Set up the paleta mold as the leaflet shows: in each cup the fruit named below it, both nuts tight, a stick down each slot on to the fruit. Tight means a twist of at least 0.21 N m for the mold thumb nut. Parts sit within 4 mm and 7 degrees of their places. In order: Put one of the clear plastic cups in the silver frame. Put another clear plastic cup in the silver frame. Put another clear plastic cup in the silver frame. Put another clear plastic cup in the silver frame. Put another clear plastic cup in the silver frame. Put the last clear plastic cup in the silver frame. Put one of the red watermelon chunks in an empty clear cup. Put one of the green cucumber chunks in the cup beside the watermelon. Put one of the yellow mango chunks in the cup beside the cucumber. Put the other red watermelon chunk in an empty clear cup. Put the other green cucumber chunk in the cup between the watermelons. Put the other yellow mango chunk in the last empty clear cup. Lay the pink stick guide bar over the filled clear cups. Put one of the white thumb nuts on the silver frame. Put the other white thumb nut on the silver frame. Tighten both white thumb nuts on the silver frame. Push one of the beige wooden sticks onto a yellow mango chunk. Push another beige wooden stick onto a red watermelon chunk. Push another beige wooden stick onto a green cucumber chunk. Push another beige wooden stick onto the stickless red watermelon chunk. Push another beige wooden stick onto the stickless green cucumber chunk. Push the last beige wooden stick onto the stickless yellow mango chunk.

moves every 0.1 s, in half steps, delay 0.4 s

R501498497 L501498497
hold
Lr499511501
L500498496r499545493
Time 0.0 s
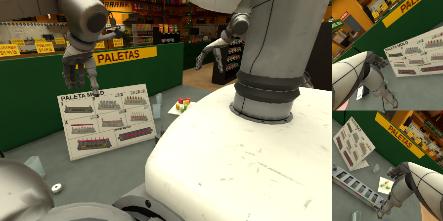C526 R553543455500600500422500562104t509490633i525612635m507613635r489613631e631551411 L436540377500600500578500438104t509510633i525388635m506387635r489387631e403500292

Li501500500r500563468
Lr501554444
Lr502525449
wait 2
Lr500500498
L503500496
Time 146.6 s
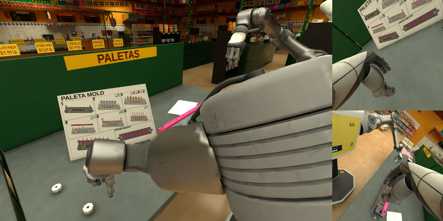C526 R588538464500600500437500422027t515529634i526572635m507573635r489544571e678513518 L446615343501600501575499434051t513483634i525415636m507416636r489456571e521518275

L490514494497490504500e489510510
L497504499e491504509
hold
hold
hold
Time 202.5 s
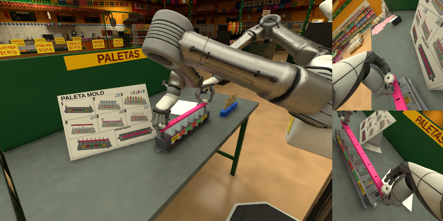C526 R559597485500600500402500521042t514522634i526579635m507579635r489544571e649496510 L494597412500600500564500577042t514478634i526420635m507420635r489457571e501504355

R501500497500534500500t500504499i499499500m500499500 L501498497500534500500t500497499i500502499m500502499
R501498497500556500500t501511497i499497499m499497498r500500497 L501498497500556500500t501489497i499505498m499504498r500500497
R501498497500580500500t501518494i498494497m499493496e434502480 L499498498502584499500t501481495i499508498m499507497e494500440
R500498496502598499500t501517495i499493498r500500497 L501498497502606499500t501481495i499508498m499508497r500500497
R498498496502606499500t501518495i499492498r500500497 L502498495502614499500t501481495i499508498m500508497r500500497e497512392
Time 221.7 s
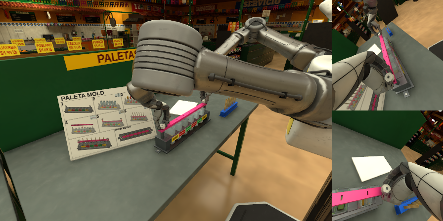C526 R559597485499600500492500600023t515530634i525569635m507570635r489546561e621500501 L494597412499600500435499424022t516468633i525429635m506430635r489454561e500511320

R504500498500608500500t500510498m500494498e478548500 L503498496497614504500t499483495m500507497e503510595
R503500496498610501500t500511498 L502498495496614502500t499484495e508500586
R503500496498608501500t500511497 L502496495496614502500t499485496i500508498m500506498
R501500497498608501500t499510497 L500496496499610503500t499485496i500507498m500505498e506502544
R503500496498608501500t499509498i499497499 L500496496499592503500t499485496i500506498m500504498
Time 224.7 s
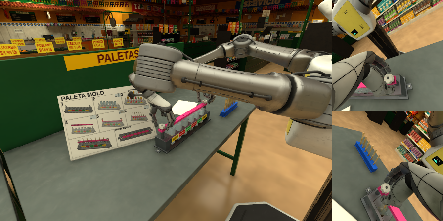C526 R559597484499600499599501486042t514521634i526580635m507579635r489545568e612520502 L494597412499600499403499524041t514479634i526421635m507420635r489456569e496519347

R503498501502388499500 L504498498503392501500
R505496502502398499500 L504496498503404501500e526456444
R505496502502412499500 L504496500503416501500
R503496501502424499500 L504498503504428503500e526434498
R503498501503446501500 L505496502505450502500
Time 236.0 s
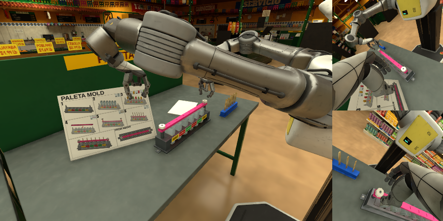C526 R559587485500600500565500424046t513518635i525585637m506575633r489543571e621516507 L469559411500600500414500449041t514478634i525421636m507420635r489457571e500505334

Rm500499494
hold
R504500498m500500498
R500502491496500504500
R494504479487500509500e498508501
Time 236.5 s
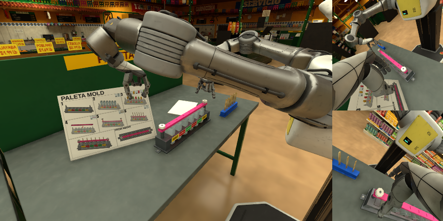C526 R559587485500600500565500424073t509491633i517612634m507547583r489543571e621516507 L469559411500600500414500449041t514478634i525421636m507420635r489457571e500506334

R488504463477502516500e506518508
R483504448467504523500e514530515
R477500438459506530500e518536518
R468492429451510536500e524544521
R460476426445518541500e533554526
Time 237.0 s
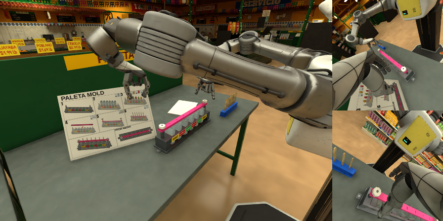C526 R558587481495600493565498424073t509490633i516611634m507547580r489543571e622516507 L469559411500600500414500449041t514478634i525421636m507420635r489457571e500505334

R455460433439526544500e543558527
R450444449439536547500e549556527
R444430477440548546500e558558527
R438418516445560541500e567560526
R438414558451570532500e570556523
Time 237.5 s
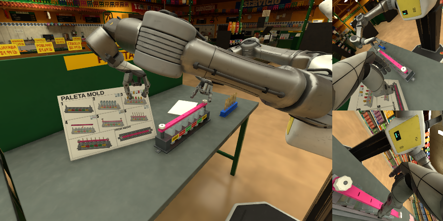C526 R547584461463582456559484421073t509490633i516611634m507547580r489543571e628525512 L469559411500600500414500449041t514478634i525421636m507420635r489457571e500505334

R442418603457580522500e575546520
R458430638462584510500e580538516
R483456657467584497500e585532513
R512490657473578482500e583530509
R538522646477568469500e585530504
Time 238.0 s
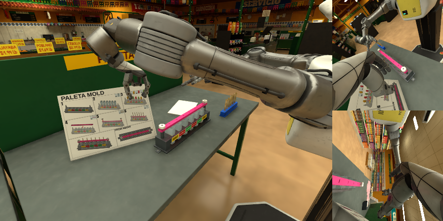C526 R528562465417539460523458412073t509490633i516611634m507547580r489543571e644538519 L469559411500600500414500449041t514478634i525421636m507420635r489457571e500506334

R561542628482558460500
R579558603486548451500e572518497 Le498502510
R591562582491536446500e563514495
R602560551493520443500e557508493
R609554530493508443500e548498493
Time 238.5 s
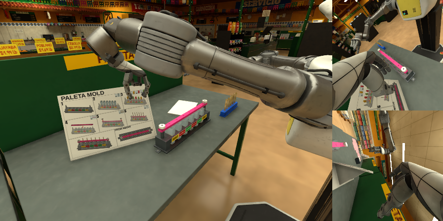C526 R528559507414549512457441432073t509490633i516611635m507547580r489543571e667543522 L469559411500600500414500449041t514478634i525421636m507420635r489457571e500506334

R615544507494496445500e546494493
R618534485493488447500e541492493
R617520470491480451500e535488494
R614510460489474456500e530492494
R605500456490470462500e524492495
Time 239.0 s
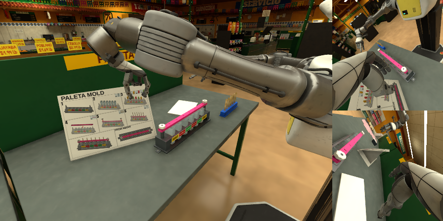C526 R556576524452585522420468449073t509490633i516611635m507547580r489543571e685545520 L470559411500600500414500449041t514478634i525421636m507420635r489457571e500505334

R599494457490468467500e521494496
R589488459491470473500e516496496
R577486466491472478500e510498497
R563486470491476482500e504498500
R549488477493480486500e500502500
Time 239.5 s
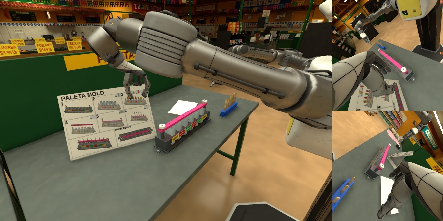C526 R587581515484598509426494433073t509490633i516611635m507547580r489543571e697542518 L470559411500600500414500449041t514478634i525421636m507420635r489457571e500506334

R535492485495486489500
R520494490
R507496496498498496500
hold
R501498497
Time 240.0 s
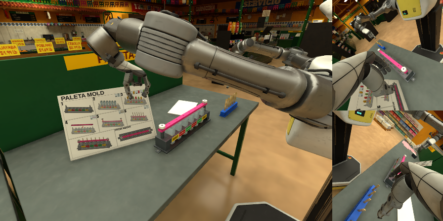C526 R605578506498600501443500418073t509490633i516611635m507547580r489543571e703540516 L470559411500600500414500449041t514478634i525421636m507420635r489457571e500506334

hold
hold
hold
R501498497
R499498498
hold
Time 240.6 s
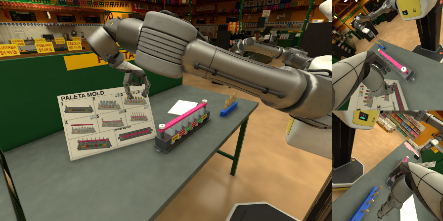C526 R607578506500600500444500417073t509490633i516611635m507547580r489543571e703540516 L470559411500600500414500449041t514478634i525421636m507420635r489457571e500506334

R501498497
hold
Rt500501500i500499500
R501504497t501506501i500496501
R501516497t501510501i500493501
R502532499t502511501i500493500
R502546499501500502500t502511500i500495499
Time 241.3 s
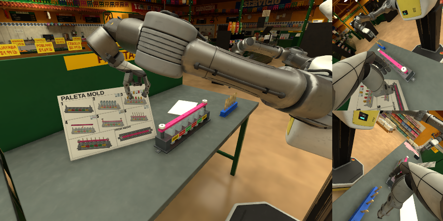C526 R607578506500600500444500417073t509490633i516611635m507547580r489543571e703540516 L470559411500600500414500449041t514478634i525421636m507420635r489457571e500506334

R502552499t502510500
R504550498t502510500i500496499
R503540496t502510500i500493499
R501528497t502510500i500490500
R501516497t502510500i500489500
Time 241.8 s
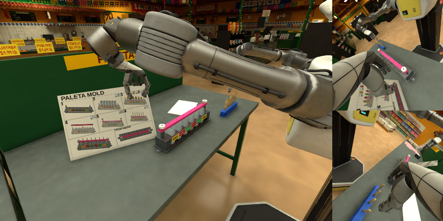C526 R606586506500600500444500417052t511504634i516598636m507547580r489543571e703543516 L469559411500600500414500449041t514478634i525421636m507420635r489457571e500506334

Rt501509500i500489500
Rt501508500i500489500
R502498499t501507500i500489500
Rt501507500i500489500
Rt501503500i500495500
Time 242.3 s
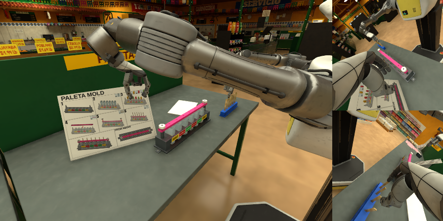C526 R607595505500600500444500417031t513519634i516586636m507547580r489543571e704547515 L470559411500600500414500449041t514478634i525421636m507420635r489457571e500506334

Rt501503500i500495500
Rt500499500
Rt500508498i501490497m500500499r500500499
R502496499t500501500i500499500m500500501r500501500
R504488503t500503499i500497499m500500501
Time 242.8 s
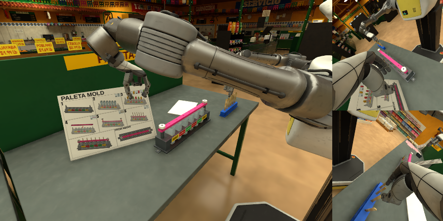C526 R607595506500600500444500417015t515529634i516573636m507547580r489543571e704547515 L470559411500600500414500449041t514478634i525421636m507420635r489457571e500506334

R509480509500504500500t500507498i501493498m500500498r500500498
R521482523500510500500t500499501i500502501m500501500r500499500
R531488534500514500500t500501500i500499500m500500499
R533498539500516500500t499495502i499507502m500500502
R529510535501514497500
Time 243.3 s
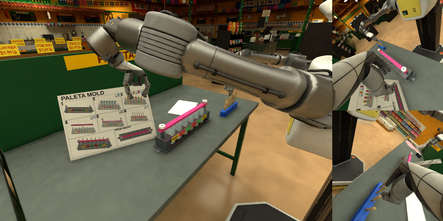C526 R607593506499600500444500417009t516532633i517567635m507547580r489544571e704547515 L469559411500600500414500449041t514478634i525421636m507420635r489457571e500506334

R518516522501510497500m500500501
R509516509
hold
R501502497
hold
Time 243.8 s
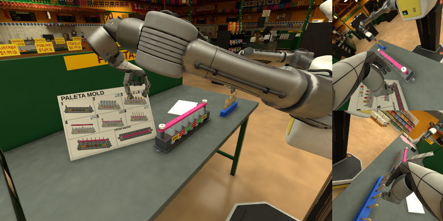C526 R614593515500600500434500425011t515531634i517569636m507547581r489543571e711542512 L470559411500600500414500449041t514478634i525421636m507420635r489457571e500506334

hold
R500508500501500502500t501504500i500497500
R500518500t501507500i500495500
R499524498i500494500
R501526497t501506500i500494500
R502522499t501505500i501494500
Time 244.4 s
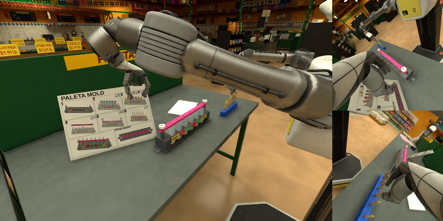C526 R615595516501600500433501426012t515531635i517570636m507547581r489543571e712542512 L470559411500600500414500449041t514478634i525421636m507420635r489457571e500506334

R502516499t501505500i501494500
R501508497t501505500i501494500
Rt501505500i501495500
Rt500503499i500496499
Rt501507497i501492497m500500498r500501498
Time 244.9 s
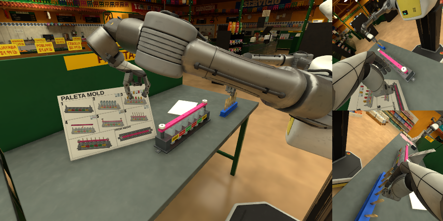C526 R614602517500600500433500426000t517539635i517562636m507547581r489543571e712545512 L470559411500600500414500449041t514478634i525421636m507420635r489457571e500506334

Rt501511495i502488495m500500496r500500497
R502496499t501512495r500500497
R501484497t501512496i502489496m500500497r500500497
R501470497t501511496m500500497r500500497e495486503
R501464497t501511497m500500497r500500497e495484503
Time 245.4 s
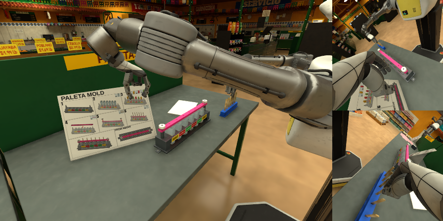C526 R614603516500600500433500426000t517543635i518557636m507547580r489543571e712546512 L470559411500600500414500449041t514478634i525421636m507420635r489457571e500506334

R501460497t501511497i502488496m500500497r500501497e495486503
R498452496t501511497m500500497r500501497e493486504
R494444492498500501500t501511496m500500497r500501497e489484505
R477440476
R454440458t501511496i501488495m500500497r500501498
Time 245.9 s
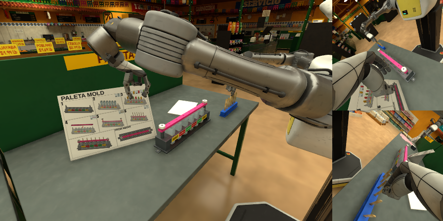C526 R614598516500600501433500426000t517544634i518557636m507547575r489543565e712543512 L470559411500600500414500449041t514478634i525421636m507420635r489457571e500505334

R435454443
R425472435498500501500
R420482431t501511496m500501498r500502499
R422486430
R422486430499500503500
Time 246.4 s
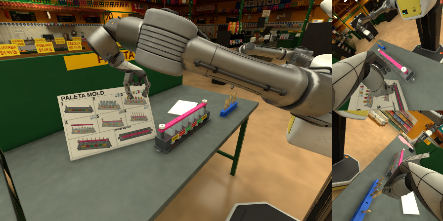C526 R609583512499600500433500426000t517544634i519557636m507547570r489545561e708539514 L470559411500600500414500449041t514478634i525421636m507420635r489457571e500505334

R422486430e412516516
R422486430
R422486430497502504500 L502498499
R422486430
R423488432
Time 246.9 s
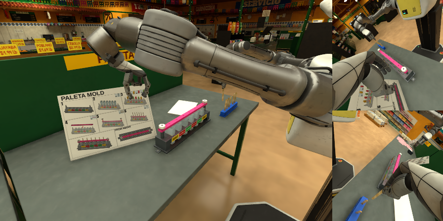C526 R587578493500600499433499426000t517544634i518557636m507548568r489547560e686546520 L469559411500600500414500449041t514478634i525421636m507420635r489457571e500505334

R422486430500500504500
R422486430
R422486430497500504500
R421488432
R421488432
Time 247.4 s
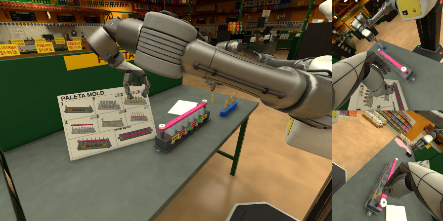C526 R565574474499600498433498426000t517544634i518557636m507548567r489547560e660549521 L469559411500600500414500449041t514478634i525421636m507420635r489457571e500506334

R424486433
R423486432500500504500
R423488432t501511496e413488452
R422488434497500504500t501511496e418484449
R422488434t501511496e423488445
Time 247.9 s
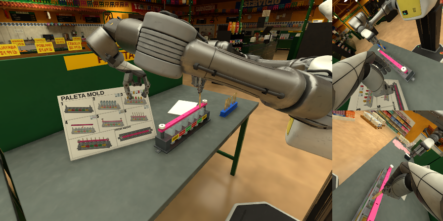C526 R542571455498600497433497426000t517544634i518557636m507548567r489547560e632548515 L469559411500600500414500449041t514478634i525421636m507420635r489457571e500506334

R424490433t501511497
R425494435500502504500t501511497
R434506444t501511496
R449518456t501511496
R471526474t501511496
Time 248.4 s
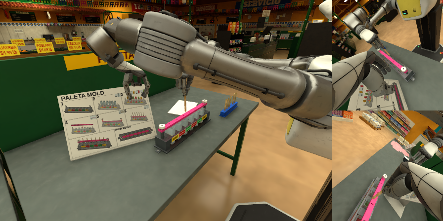C526 R520568437498600496433495426000t517544634i518557636m507548567r489547560e609544501 L469559411500600500414500449041t514478634i525421636m507420635r489457571e500505334

R488526490t501511496
R498516501t501511496
Rt501511496
R503500501499500503500t501511496
Rt501511496
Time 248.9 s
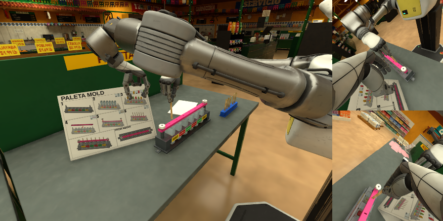C526 R504570422497600496433495426000t517544634i518557636m507548567r489547560e594543487 L469559411500600500414500449041t514478634i525421636m507420635r489457571e500505334

Rt501511496
Rt501511496
Rt501511496
R505498502t501511496
R506498504t500511496
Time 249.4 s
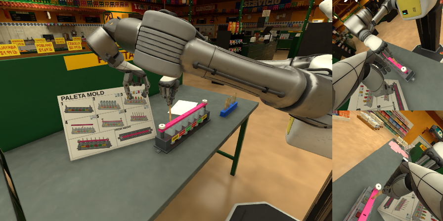C526 R503573422495600496433494426000t517544634i518557636m507548567r489547560e594545487 L469559411500600500414500449041t514478634i525421636m507420635r489457571e500505334

Rt500511496
Rt500511496
Rt500511496
Rt500511496
R502498499500502500500t500511496
R499500498499506498500t500511496
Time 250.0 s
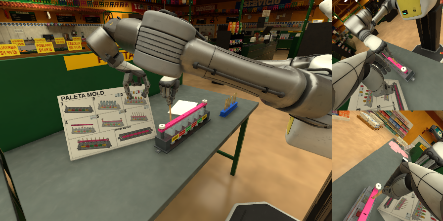C526 R503573423495600496433494426000t517544634i518557636m507548567r489547560e595545488 L469559411500600500414500449041t514478634i525421636m507420635r489457571e500505334

R496500497499508498500t500511496
R496500496500510500500t500511496
R498504496501508502500t500511496
R502508499t500511496
R504510500t500511496
R503510501t500511496
R503508501t500511496
